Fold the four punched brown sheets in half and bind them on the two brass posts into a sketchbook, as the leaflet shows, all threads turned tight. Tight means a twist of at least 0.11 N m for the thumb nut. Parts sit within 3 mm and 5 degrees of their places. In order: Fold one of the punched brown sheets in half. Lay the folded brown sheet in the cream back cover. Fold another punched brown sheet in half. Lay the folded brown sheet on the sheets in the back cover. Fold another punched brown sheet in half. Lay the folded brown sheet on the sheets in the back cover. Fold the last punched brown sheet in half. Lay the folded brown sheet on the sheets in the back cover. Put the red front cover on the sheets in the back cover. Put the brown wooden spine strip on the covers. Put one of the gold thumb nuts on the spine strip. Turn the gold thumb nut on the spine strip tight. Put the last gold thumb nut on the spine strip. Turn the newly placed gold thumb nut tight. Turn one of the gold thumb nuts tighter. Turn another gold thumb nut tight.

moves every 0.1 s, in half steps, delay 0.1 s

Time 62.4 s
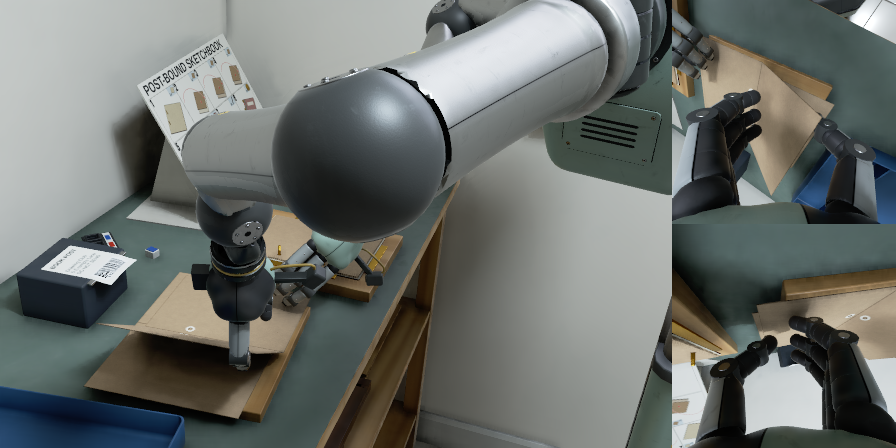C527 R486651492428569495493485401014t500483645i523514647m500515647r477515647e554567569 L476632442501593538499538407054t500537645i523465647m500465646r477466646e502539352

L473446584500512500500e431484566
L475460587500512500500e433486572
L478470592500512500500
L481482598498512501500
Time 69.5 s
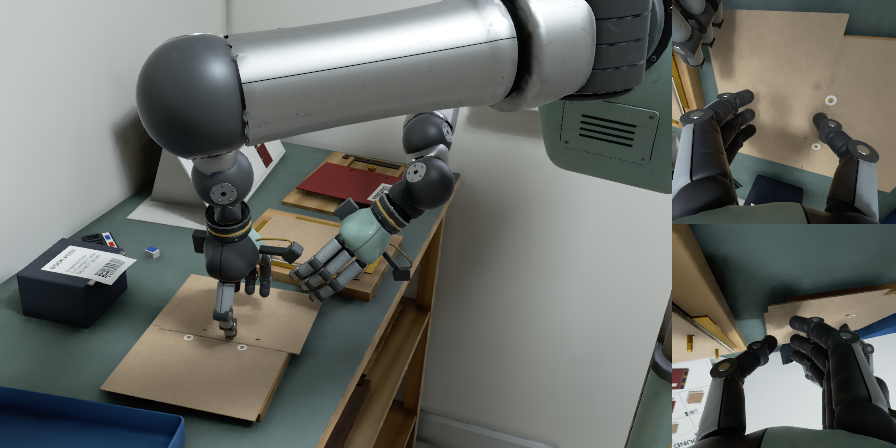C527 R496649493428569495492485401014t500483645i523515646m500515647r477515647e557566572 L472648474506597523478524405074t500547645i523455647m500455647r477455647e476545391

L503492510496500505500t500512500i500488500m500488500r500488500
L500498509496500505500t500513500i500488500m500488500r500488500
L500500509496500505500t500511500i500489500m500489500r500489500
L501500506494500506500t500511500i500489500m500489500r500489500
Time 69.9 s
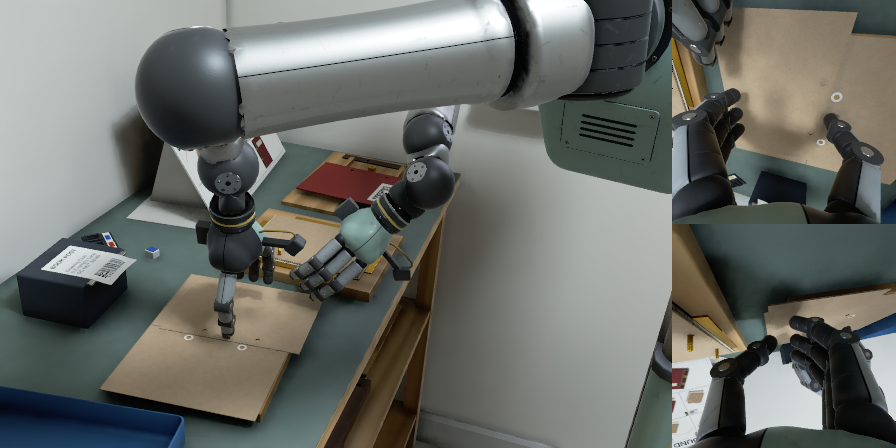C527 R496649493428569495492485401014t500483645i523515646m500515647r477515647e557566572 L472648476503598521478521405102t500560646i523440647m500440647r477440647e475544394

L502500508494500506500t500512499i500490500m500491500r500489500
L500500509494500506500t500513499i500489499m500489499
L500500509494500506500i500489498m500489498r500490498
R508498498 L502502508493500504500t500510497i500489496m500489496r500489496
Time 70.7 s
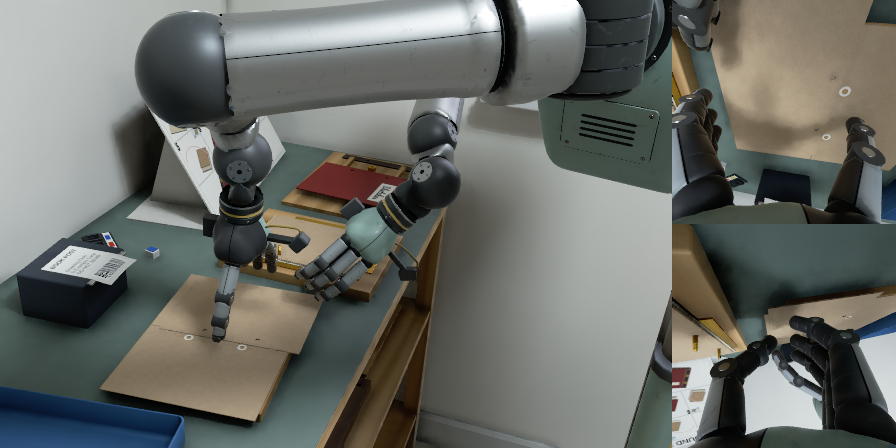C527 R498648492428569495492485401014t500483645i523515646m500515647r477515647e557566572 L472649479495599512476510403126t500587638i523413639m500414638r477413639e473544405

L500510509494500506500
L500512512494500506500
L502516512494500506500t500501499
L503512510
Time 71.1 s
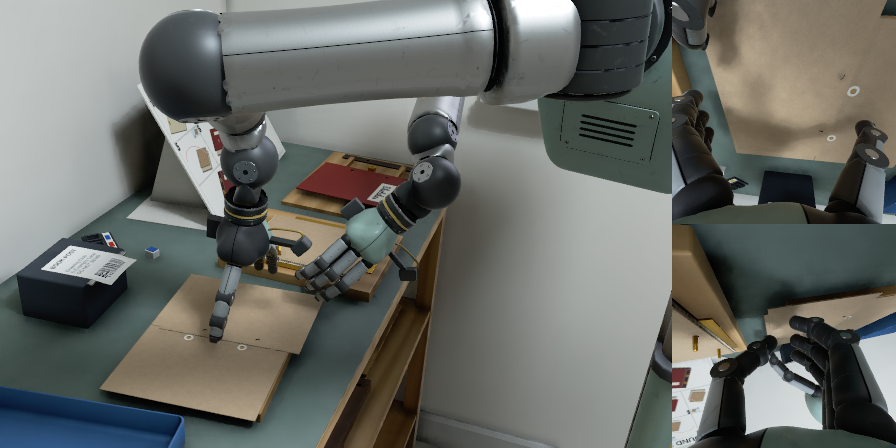C527 R498648492428569495492485401014t500483645i523515646m500515647r477515647e557566572 L471652481491599507476505403126t500592635i523410636m500410636r477410637e472545412

L503504505
hold
hold
hold
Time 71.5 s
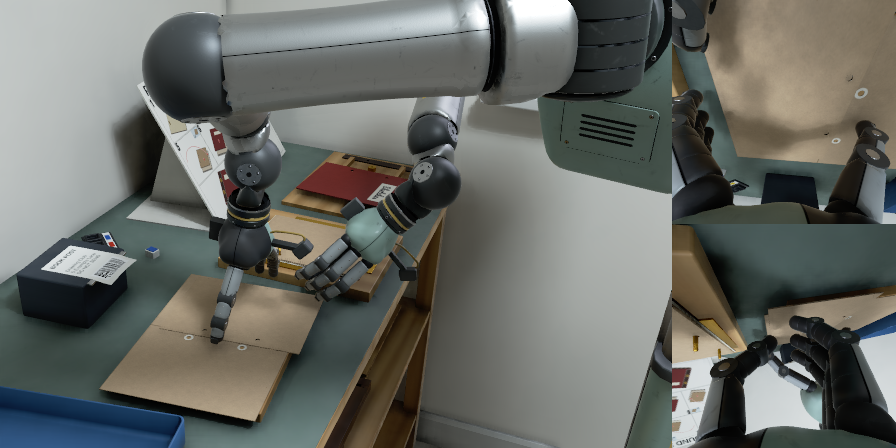C527 R498648492428569495492485401014t500483645i523515646m500515647r477515647e557566572 L471653482491599507476504403126t500592634i523410636m500410636r477410637e472546413

hold
L501498502
hold
L502498503
hold
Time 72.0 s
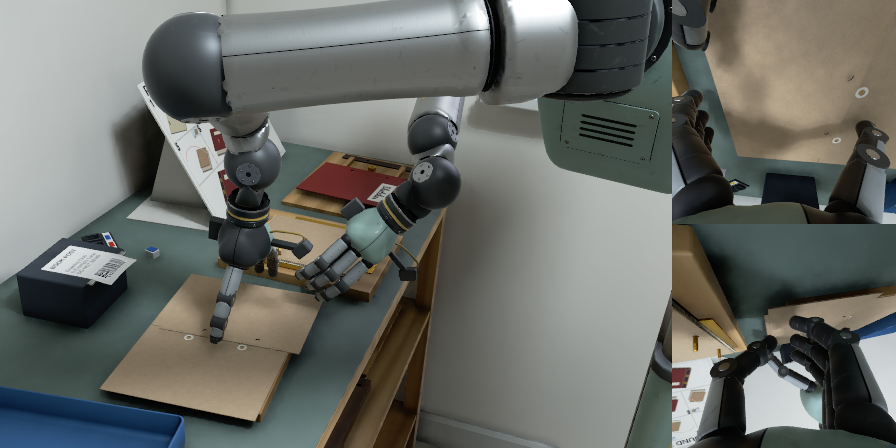C527 R498648492428569495492485401014t500483645i523515646m500515647r477515647e557566572 L471653483491599507476504403126t500592634i523410636m500410636r477410637e472546413

hold
L502500499
R503502501 L502502499
R503504501 L503504498
R503504501 L503506498
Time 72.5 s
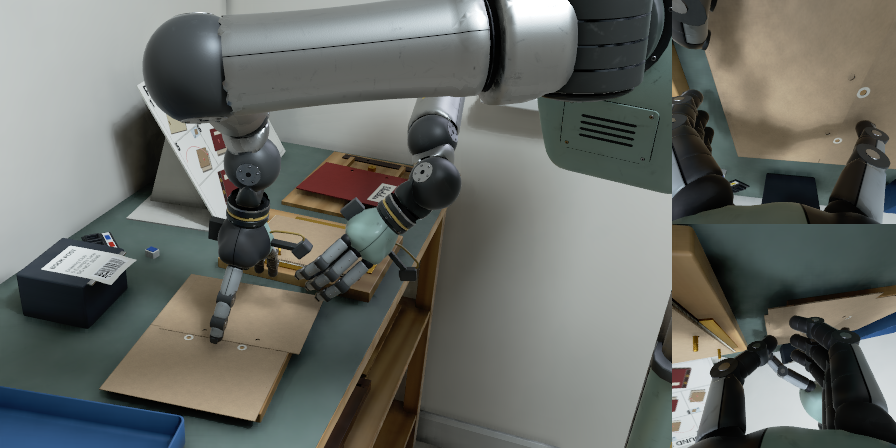C527 R498649492428569495492485401014t500483645i523515646m500515647r477515647e557566572 L471654483491599507476504403126t500592634i523410636m500410636r477410637e472546413

R501504502 L502506499498498501500
R502504503 L502506499
R504504503 L503506501
R503506501 L503504501
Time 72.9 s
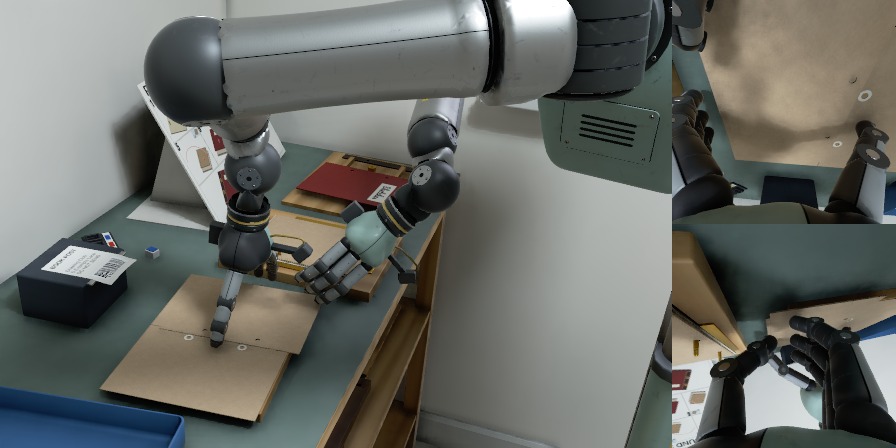C527 R498650493428569495492485401014t500483645i523515646m500515647r477515647e556566572 L471655482491599506477504403126t500592634i523410636m500410636r477410636e472547414

L503504498501500502500
R503504501
R503504501
hold
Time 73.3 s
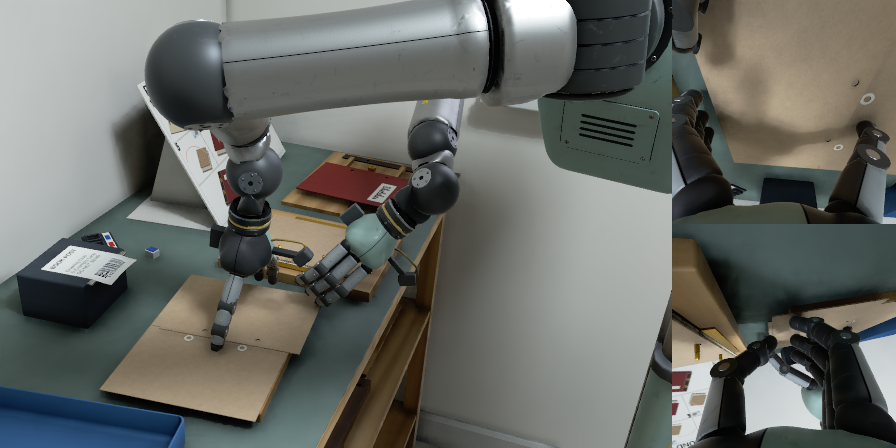C527 R498651493428569495492485401014t500483645i523515646m500515647r477515647e556566572 L471656482490599506477504403126t500592634i523410636m500410636r477410636e472548414

R502500499
hold
hold
Ri500500501
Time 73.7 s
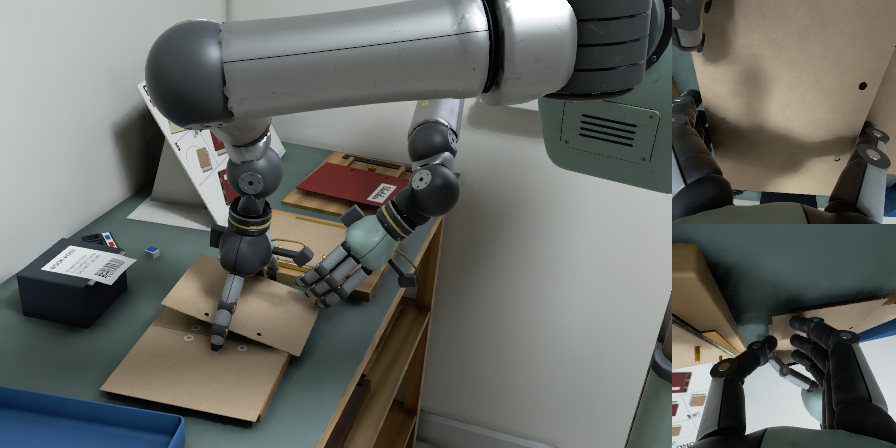C527 R498651493428569495492485401014t500483645i523515646m500515647r477515647e556566571 L471656482490599506477503403126t500592634i523410636m500410636r477410636e472548414

hold
hold
hold
hold
Ri500501500 L501494502500500500500t500497503i500504503m500502502r500506504
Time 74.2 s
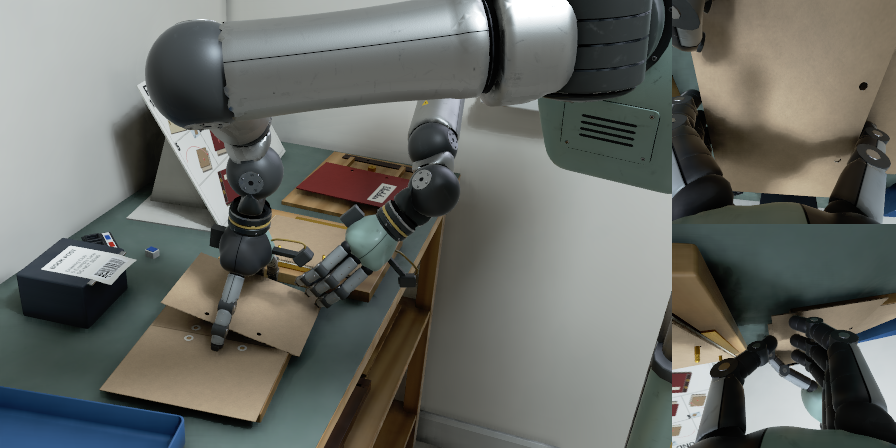C527 R498651493428569495492485401014t500483645i523514647m500515647r477515647e556566571 L471656482490599506477503403126t500592634i523410636m500410636r477410636e472548414

L501488502498500501500t500494505i500507505m500506505r500509506
L503486501t500490507i500510507m500509507r500512508
L503486501498500501500t500498501i500510507m500511507r500501500
L502488499t500496502i500499499m500500499r500500499
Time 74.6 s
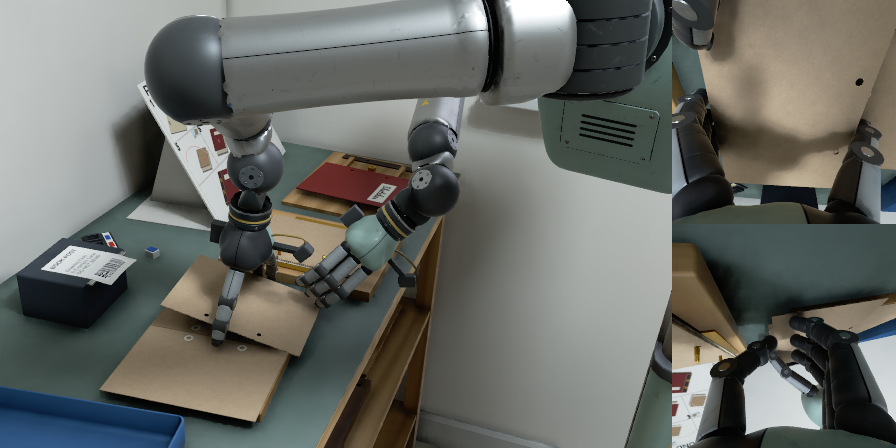C527 R498651493428569495492485401014t500483645i523515647m500515647r477515647e556566571 L471654482489599505477502403126t500587638i523418642m500417642r477417642e472546414

Lt500494503i500498498m500498498r500501500
R503498498 Lr500502501
Li500501500m500501500r500504502
L503498501t500497502r500505503
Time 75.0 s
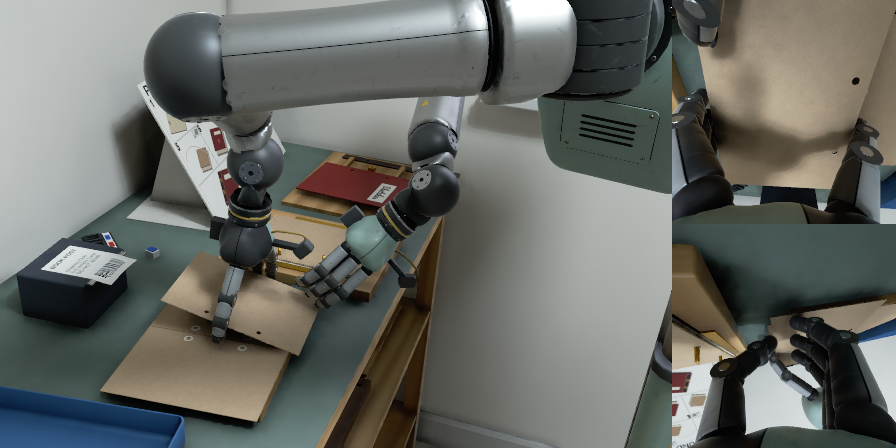C527 R499651493428569495492485401014t500483645i523515647m500515647r477515647e556566571 L471653482489599505477502403126t500584639i523416640m500416640r477416641e472546414

Li500502501r500506503
R507498501 L503496501
R530494497 L502490499
R554488490e493488499 L504482503499502498500r500504502
R569484480e488490491 L507468517496506489500
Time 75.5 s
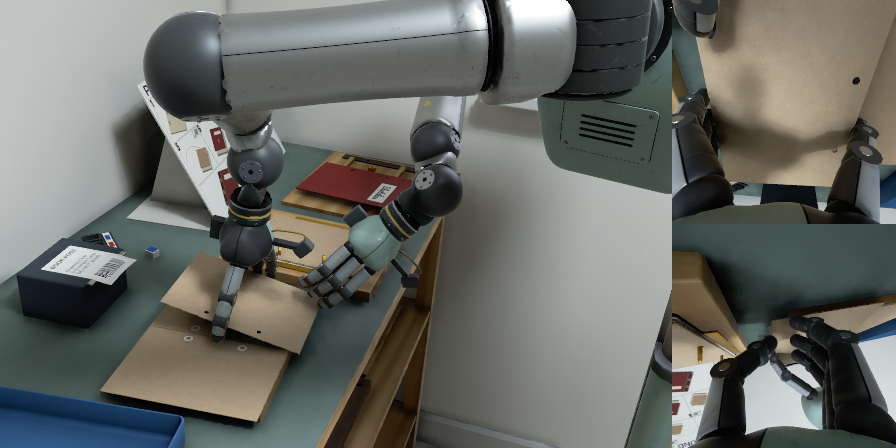C527 R503651492428569495492485401014t500483645i523515647m500515647r477515647e555565571 L471652482490599504477502403126t500585639i523417641m500417640r477417641e472545414

R569482468e491506484 L511458535494510481500
R548474464e509532492 L519468563494510481500
R525464463e526550501 L528482592496508484500
R510474481e524538505 L533494603497506490500
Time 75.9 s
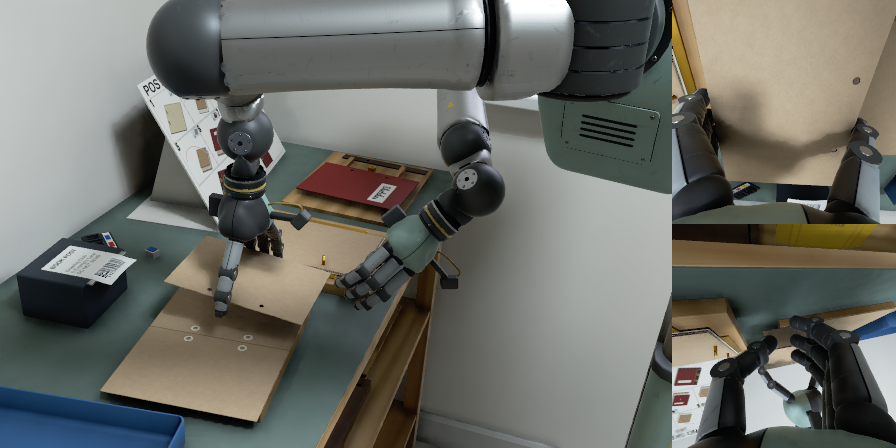C527 R514647486428569495492485401014t500483645i523515647m500515647r477515647e555567569 L473646489501600501471502404126t500585639i523417641m500417640r477417641e472543422

Re508512502 L535498604496504493500
Re501500502 L534500602497504495500
R501500497501500502500e501500502 L534498602500504496500
Re500500500 L537500603500502496500
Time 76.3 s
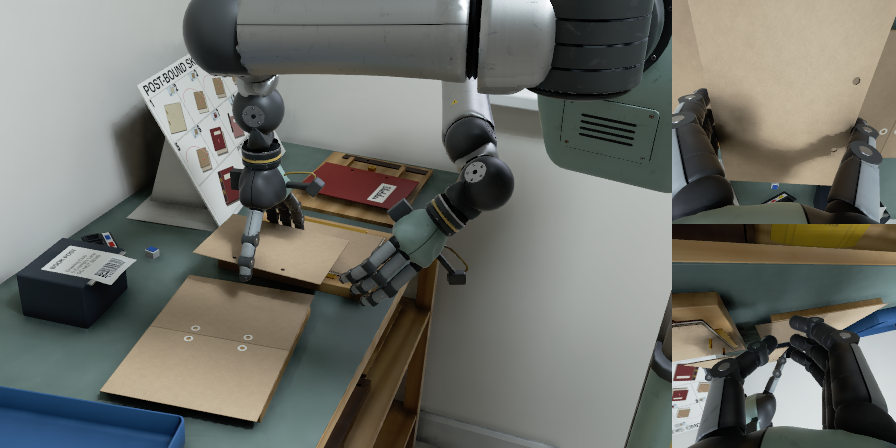C527 R515644483428569495492485401014t500483645i523515647m500515647r477515647e558572569 L481645515508600498467501406126t500585639i523417641m500417640r477417641e479545452

L536502601499502494500e561496613
L533502601500504496500i500502501r500505502e571496611
R503498501 L531502600501502497500e585508611
L530508586
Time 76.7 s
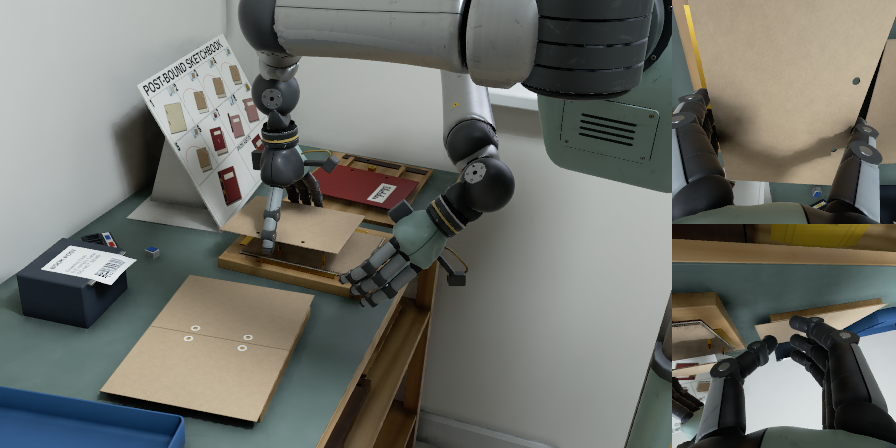C527 R515644483428569496492485401014t500483645i523515647m500515647r477515647e557572569 L488646535512599497465502406126t500585639i523417641m500417640r477417641e489544470

L522508568500500500500
L513504536
L504498511
hold
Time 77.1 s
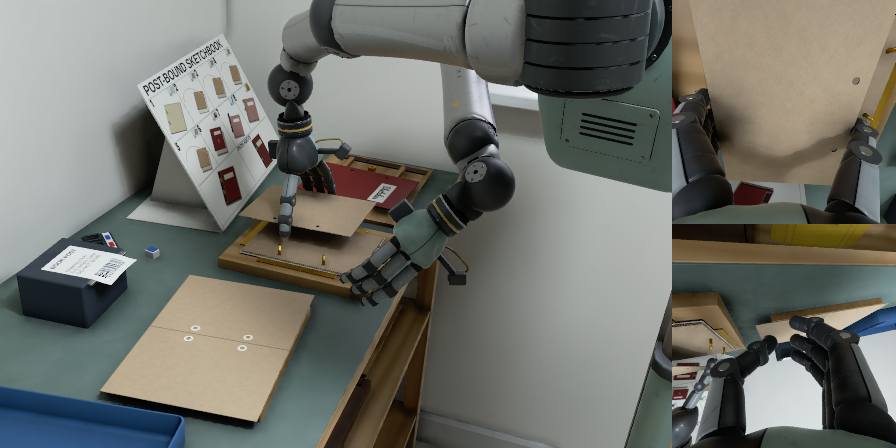C527 R515643484428569495492485401014t500483645i523515647m500515647r477515647e557572569 L493648550513599496465501406126t500585639i523417641m500417640r477418641e507548487

hold
hold
Li500503502r500505503
L503496494
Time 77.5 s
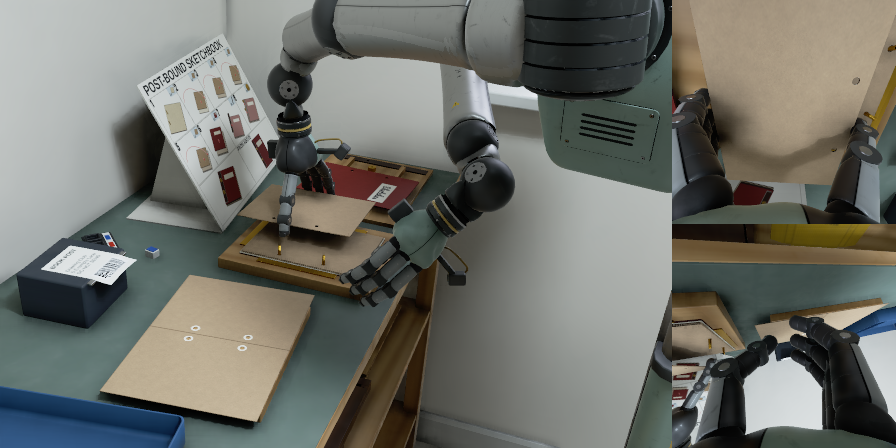C527 R515644483428569496492485401014t500483645i523515647m500515647r477515647e557572569 L492648550513599497465502406126t500585639i523418641m500417640r477418641e507549487

hold
hold
hold
Li500501500
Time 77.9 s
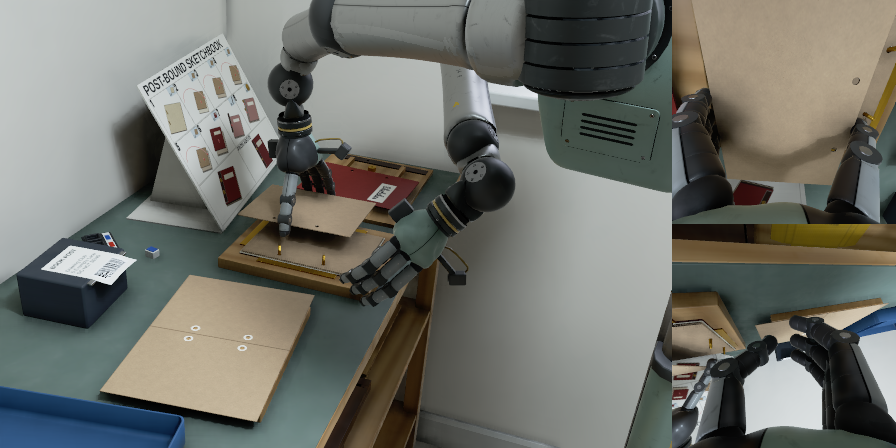C527 R515644483428569496492485401014t500483645i523515647m500515647r477515647e557572569 L493648550513599497465502406126t500585639i523418642m500417640r477418642e506548487

hold
L506502478
L512508452503502501500
L511508439504500503500
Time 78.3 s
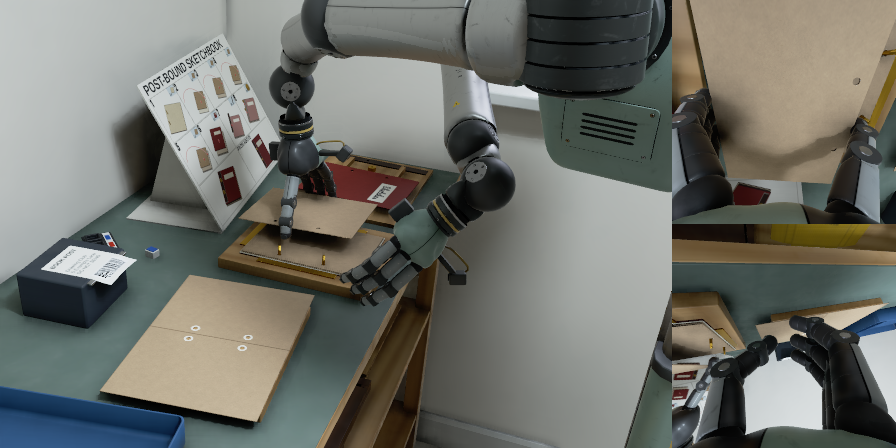C527 R515644484428569495492485401014t500483645i523515647m500515647r477515647e557572569 L494649546513599497465502407126t500585639i523418642m500417640r477418642e499548481

L512508440504500503500
L513508454504500503500
L510506469
L506506483
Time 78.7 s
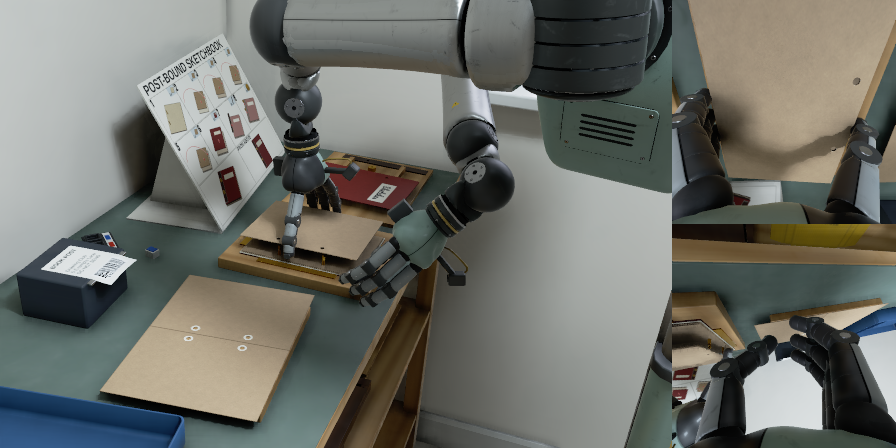C527 R515644483428569496492485401014t500483645i523515647m500515647r477515647e557571569 L496651535511599500465503406126t500585639i523418642m500417640r477418642e489548469

L503506494499500498500
L503508496
L501508497
L501506497
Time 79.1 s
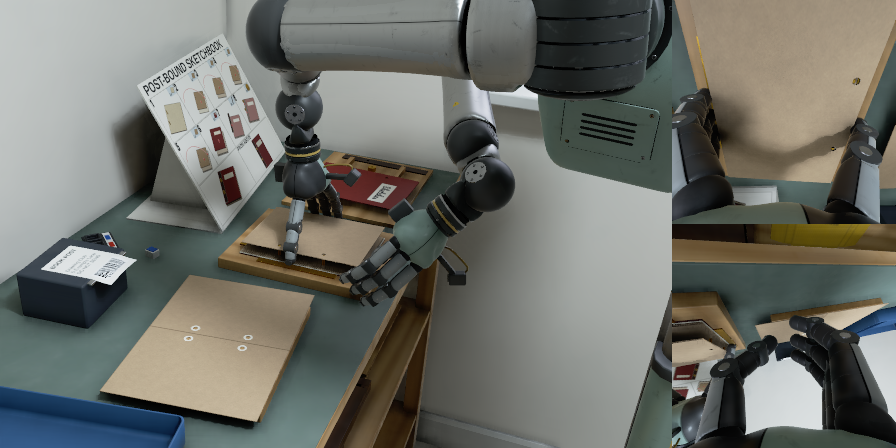C527 R515644483428569496492485401014t500483645i523515647m500515647r477515647e557572569 L496653535511599499465503406126t500585639i523418641m500417640r477418642e489550468

L502504499
L502504499i500502501m500501501
hold
hold
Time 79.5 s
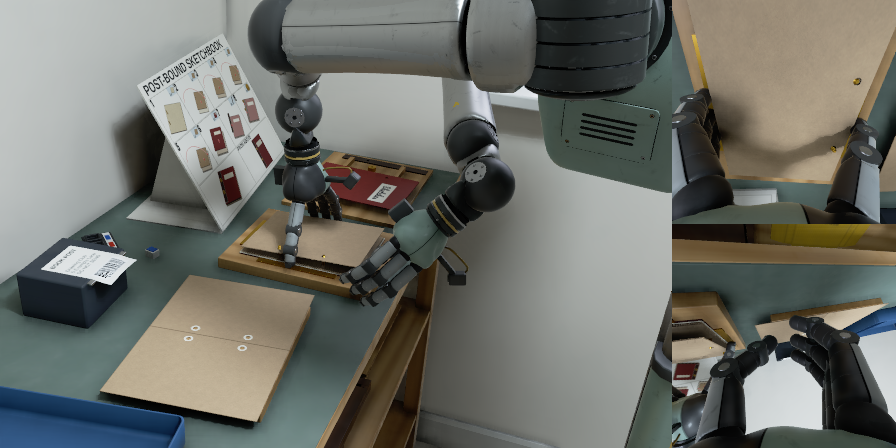C527 R515644483428569496492485401014t500483645i523515647m500515647r477515647e557572569 L496654535511599499465503406126t500585639i523418642m500417641r477419642e489550469

L502500499503500505500
L502500499505498509500
hold
L502500499501500502500
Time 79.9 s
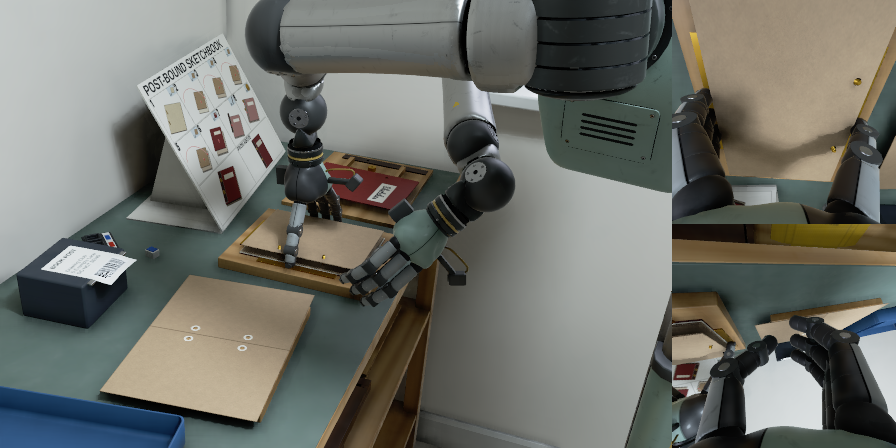C527 R515644483428569496492485401014t500483645i523515647m500515647r477515647e557572569 L496654535507600501466503406126t500586639i523419642m500418641r477419642e488550468

hold
hold
L501498497r500503502
Lt500499500i500501500r500501500
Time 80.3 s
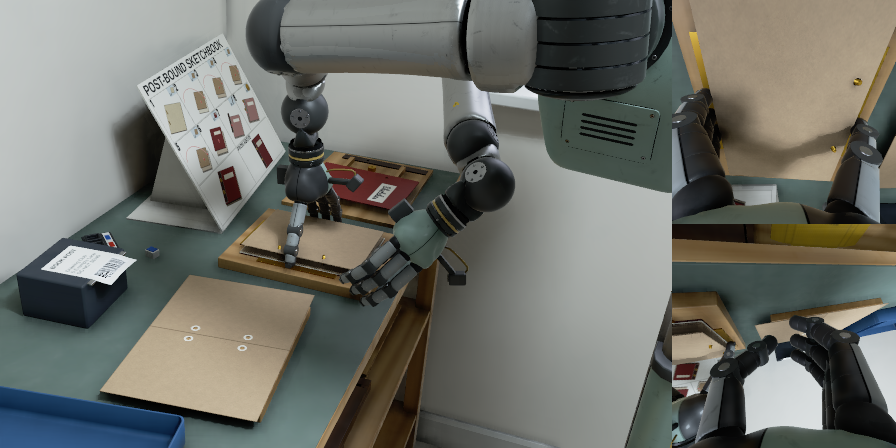C527 R515644483428569496492485401014t500483645i523515647m500515647r477515647e557572569 L496654535507600501465503406126t500586639i523419642m500418641r477419642e488550468

Lt500501500i500499500r500500499
Lt500501499i500499499m500499499r500499499
Lt500501499i500498499m500498499
Lt500501499r500498500
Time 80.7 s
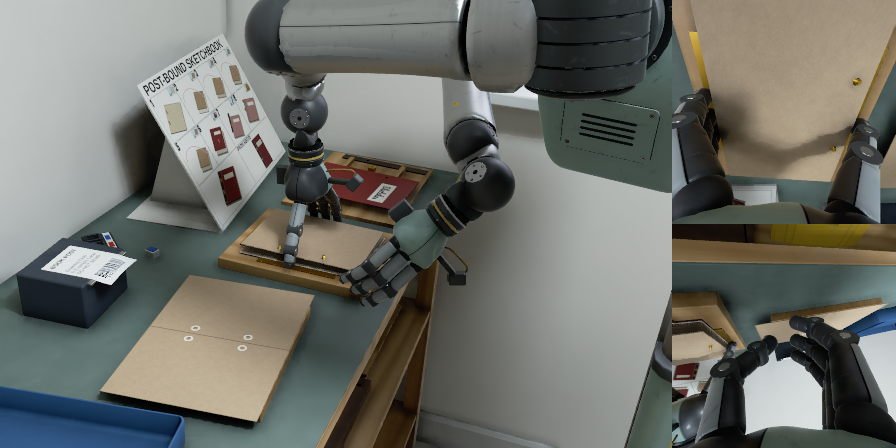C527 R515644483428569496492485401014t500483645i523515647m500515647r477515647e557572569 L496654535507600501465503406126t500587638i523418641m500417641r477417641e488550468

Lt500504497i500496497m500496497r500497498
Lt500504497r500496497
Li500497498
Li500497499m500498499r500496498
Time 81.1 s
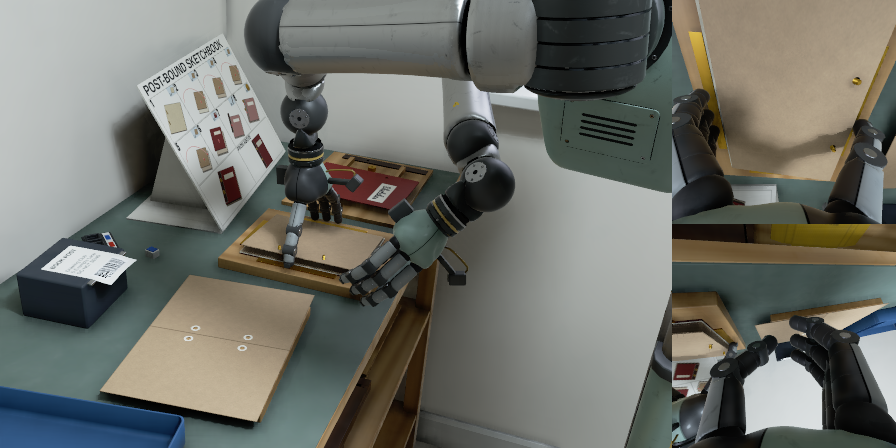C527 R515644483428569496492485401014t500483645i523515647m500515647r477515647e557572569 L496654535507600501465503406126t500590636i523414639m500414638r477414639e488550468

Li500498499m500498499r500497498
Li500498499
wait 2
L507496496501500506500m500499500
L514488492505500509500
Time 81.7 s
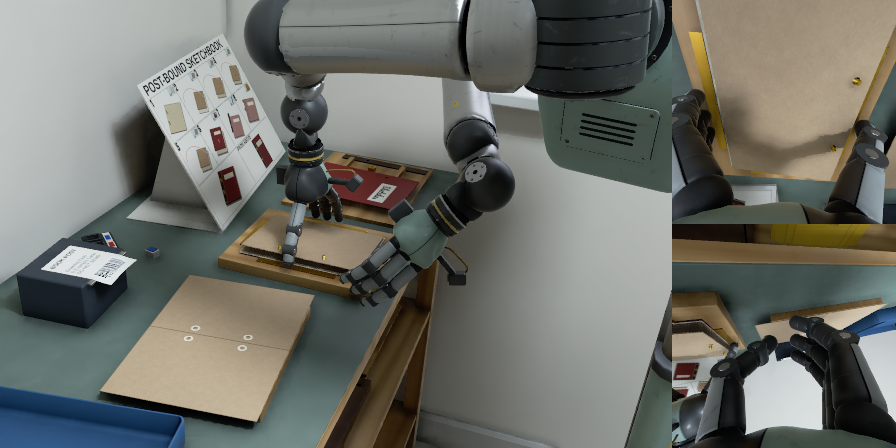C527 R515644483428569496492485401014t500483645i523515647m500515647r477515647e557572569 L496654535507600501465503406126t500591635i523411637m500412637r477411637e488550467

L515472494512498505500
L511460499516498500500
L511470515517500497500
L512488525516500496500
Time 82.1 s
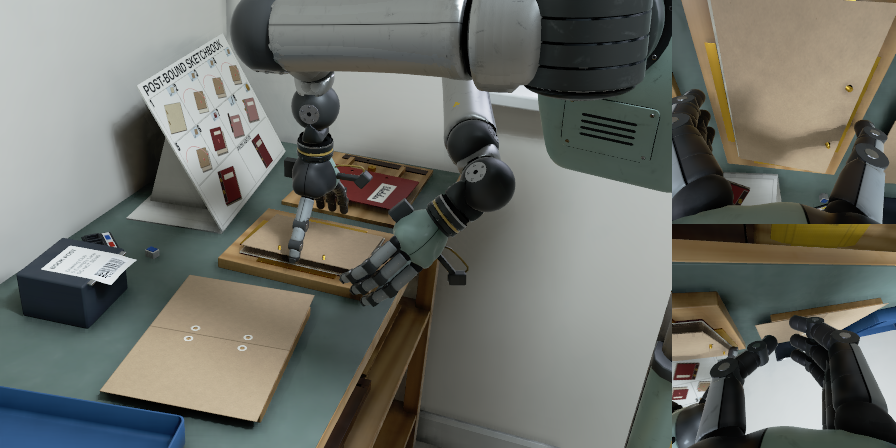C527 R515644483428569496492485401014t500483645i523515647m500515647r477515647e557571569 L498648535504599510466511407126t500591635i523411637m500411637r477411637e483547460

L510508522507500496500
L504520507
L503524501497500502500
L502524499
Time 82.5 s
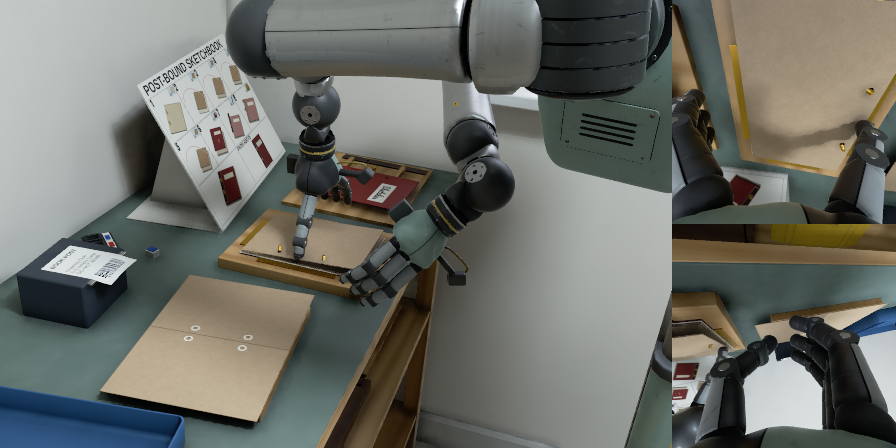C527 R515644483428569496492485401014t500483645i523515647m500515647r477515647e557572569 L500650539506599514466515407126t500591635i523411637m500411637r477411637e485550462

L503516498
Lt500497502
hold
Lt500496503
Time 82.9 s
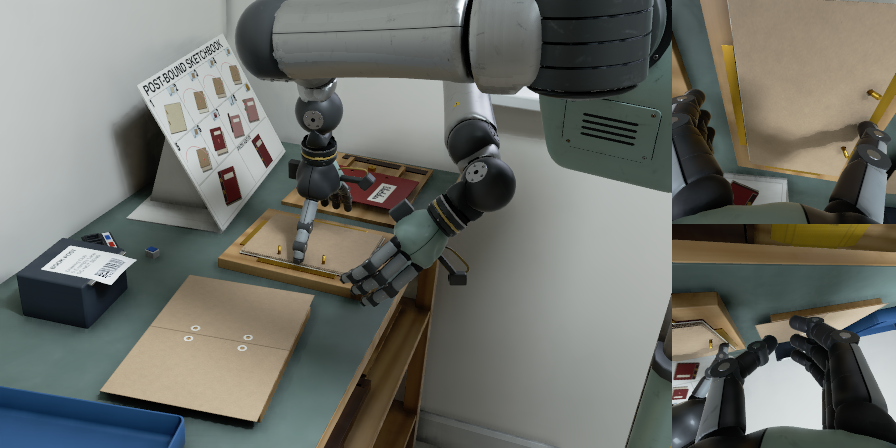C527 R515644483428569496492485401014t500483645i523515647m500515647r477515647e557571569 L500652539504599512466512407126t500593633i523411637m500411637r477411637e486551464

L500504496t500498502i500502502m500503502r500502502
L500492491505500497500t500495504i500506504m500507504r500506504
L497480486507500496500t500492506i500509506m500510506r500509506
L496470484510500497500t500489507i500511507m500511507r500511507
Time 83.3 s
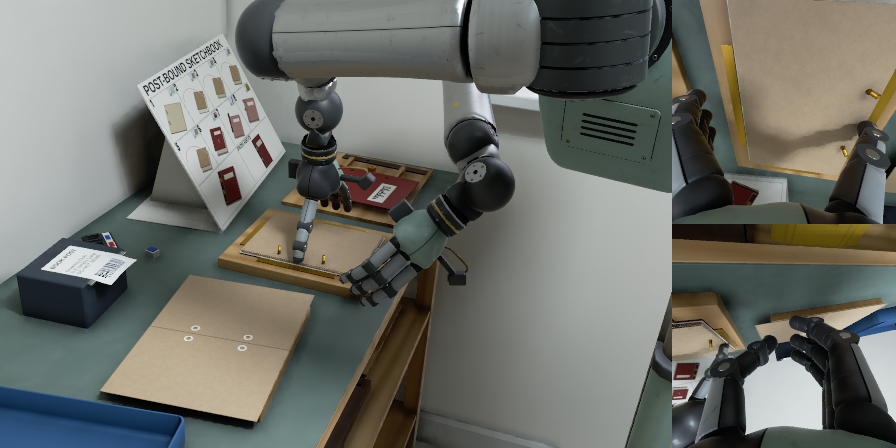C527 R515644484428569496492485401014t500483645i523515647m500515647r477515647e557572569 L500651538505599512466513407126t500591635i523415640m500415640r477414639e484550461

L495462480510500497500t500488508i500512506m500511506r500512506
L492448465511498496500t500488507i500512504m500511504r500512504
L489438447515494494500t500488505i500512502m500511502r500512502
L485460417513492495500t500489502i500510500m500510500r500510500
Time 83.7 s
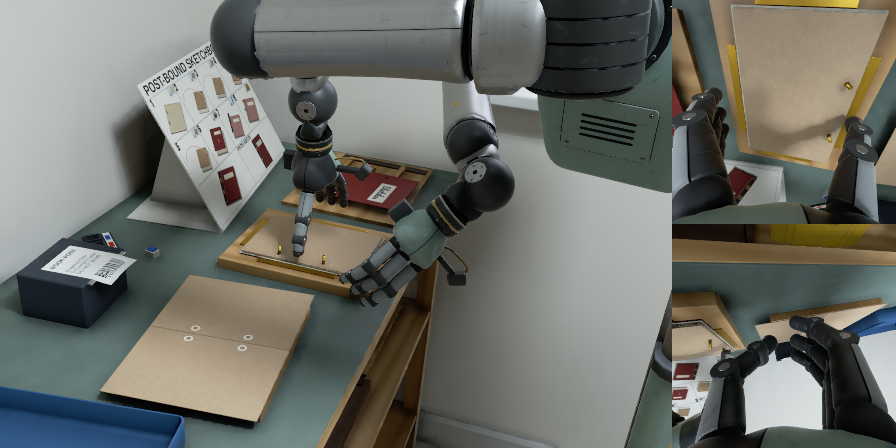C527 R515644483428569495492485401014t500483645i523515647m500515647r477515647e557572569 L498641532507598520467521408126t500578644i523429647m500429647r477429646e477546446

L482488393508490498500t500492501i500510500m500510500r500509500e468494378
L481502384503488498500t500495500i500510500m500510500r500509500
L482504382503488498500t500494500i500510500m500510500r500510500
L484506381503488498500t500492500i500511500m500511500r500511500
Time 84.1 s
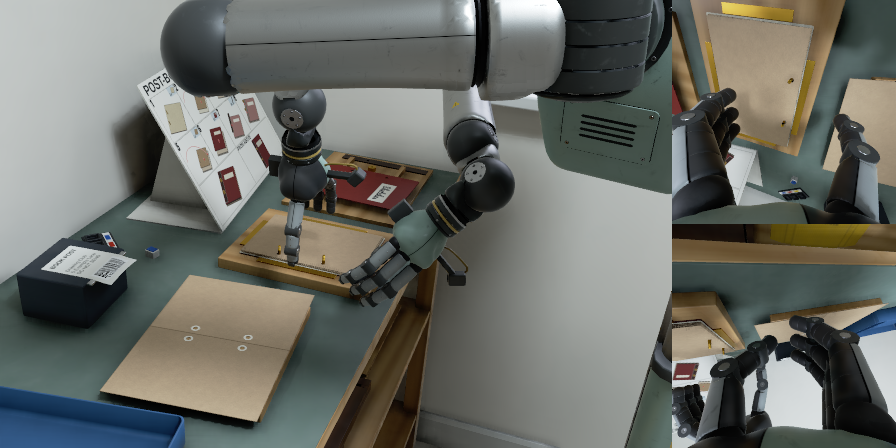C527 R515644483428569496492485401014t500483645i523515647m500515647r477515647e557572569 L494638513507596526474527407111t500569645i523441647m500440647r477439646e472545426

L484506385503488498500t500490499i500511500m500511500r500511500e510498375
L484506385504488500500t500490499i500511500m500511500r500511500e522496375
R497500502 L485504387504488500500t500490499i500511500m500511500r500511500e533494374
R472502511 L487504386502488499500t500490500i500511500m500512500r500512500
